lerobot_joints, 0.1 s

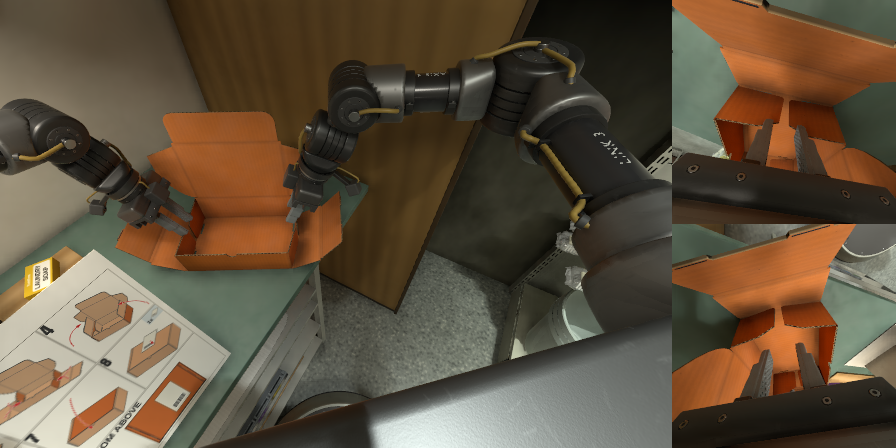R joints 90 19 -97 96 -58 0 88, 542 -21 898, 9 41 -91, -98 20 -1, 31. L joints 91 33 -107 73 -60 27 33, 596 227 858, -8 -42 -90, 98 -20 1, 29. Torso joints 701. Base. Camera 119 -18 1389, 59 -14 -80, -23 -97 0
{"right_j1.pos": 90.3, "right_j2.pos": 19.2, "right_j3.pos": -97.1, "right_j4.pos": 96.2, "right_j5.pos": -58.2, "right_j6.pos": 0.0, "right_j7.pos": 88.5, "right_grip.pos": 29, "left_j1.pos": 90.7, "left_j2.pos": 32.9, "left_j3.pos": -107.5, "left_j4.pos": 73.3, "left_j5.pos": -59.7, "left_j6.pos": 27.2, "left_j7.pos": 33.4, "left_grip.pos": 27, "t1.pos": 700.9, "forward.pos": 0.0, "left.pos": 0.0, "turn_left.pos": 0.0}

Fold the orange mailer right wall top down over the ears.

{"right_j1.pos": 94.8, "right_j2.pos": 19.7, "right_j3.pos": -97.9, "right_j4.pos": 99.5, "right_j5.pos": -60.6, "right_j6.pos": -0.6, "right_j7.pos": 82.2, "right_grip.pos": 27, "left_j1.pos": 89.9, "left_j2.pos": 32.2, "left_j3.pos": -108.1, "left_j4.pos": 72.1, "left_j5.pos": -59.4, "left_j6.pos": 27.1, "left_j7.pos": 33.0, "left_grip.pos": 29, "t1.pos": 699.9, "forward.pos": 0.0, "left.pos": 0.0, "turn_left.pos": 0.0}
